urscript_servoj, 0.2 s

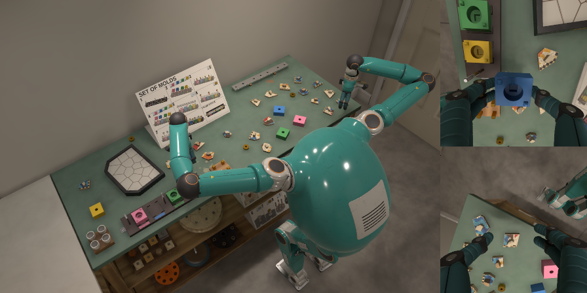R joints -38 91 86 134 -69 99 100, 287 -390 109, 0 0 -100, -51 86 0, 67, tips 0 -43 145, 12 42 147, -12 42 147. L joints 126 105 -87 106 -73 93 28, 457 417 116, 1 0 -100, 100 -1 1, 50, tips 0 33 145, 12 -34 147, -12 -34 146. Torso joints 353. Base. Camera -495 777 1354, 56 -32 -76, -56 -82 -7
servoj([-0.6624, 1.5954, 1.5086, 2.3362, -1.2023, 1.7300, 1.7513]) # right
rq_move(119) # right
set_thumb([0.000, -0.043, 0.145]) # right
set_index([0.012, 0.042, 0.147]) # right
set_middle([-0.012, 0.042, 0.147]) # right
servoj([2.1942, 1.8324, -1.5155, 1.8464, -1.2797, 1.6214, 0.4830]) # left
rq_move(154) # left
set_thumb([0.000, 0.033, 0.145]) # left
set_index([0.012, -0.034, 0.147]) # left
set_middle([-0.012, -0.034, 0.146]) # left
set_torso([0.353])
set_base([0.000, 0.000, 0.0000])

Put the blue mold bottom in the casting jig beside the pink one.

servoj([-0.6626, 1.5961, 1.5088, 2.3365, -1.2026, 1.7306, 1.7522]) # right
rq_move(117) # right
servoj([2.1605, 1.9427, -1.4956, 1.7856, -1.2900, 1.6588, 0.3152]) # left
rq_move(184) # left
set_thumb([0.000, 0.007, 0.137]) # left
set_index([0.012, -0.012, 0.142]) # left
set_middle([-0.012, -0.012, 0.141]) # left
